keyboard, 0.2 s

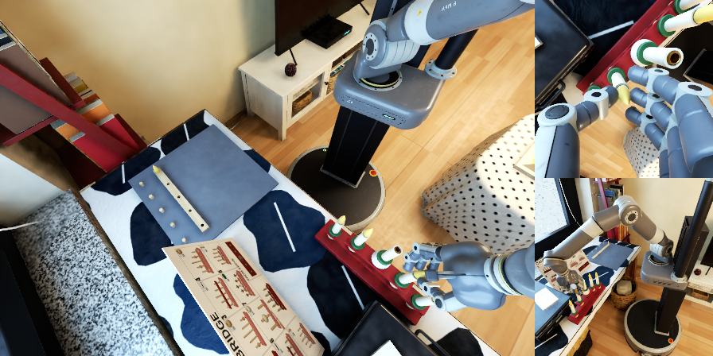R 330 604 88, -15 98 15, 4 -14 99, 13, tips 0 -19 175, 30 13 177, 0 17 179, -30 14 177. Base. Camera 831, -4 87 50, 100 4 0

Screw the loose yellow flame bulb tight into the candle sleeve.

> i1 q9 l2 x1 thumb 0 -3 1 middle 0 5 2
